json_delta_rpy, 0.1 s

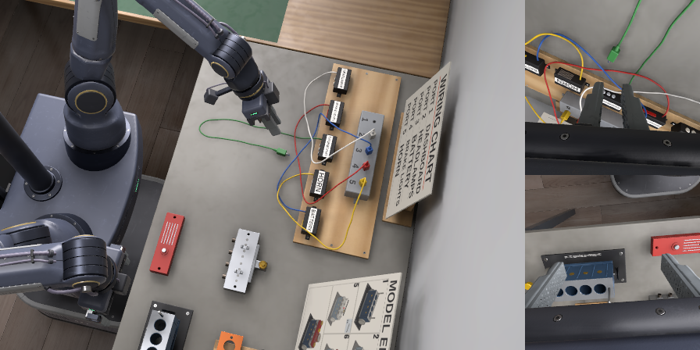R 271 -239 172, 0 0 -100, 0 100 0, 110. L 485 210 95, 46 -16 -87, -20 94 -28, 20. Base. Camera 604 -426 1420, -8 36 -93, 97 23 0

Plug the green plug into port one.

{"left": {"position": {"x": -1.9, "y": -4.3, "z": -10.8}, "rotation": {"roll": 4.8, "pitch": -2.5, "yaw": -4.7}}}
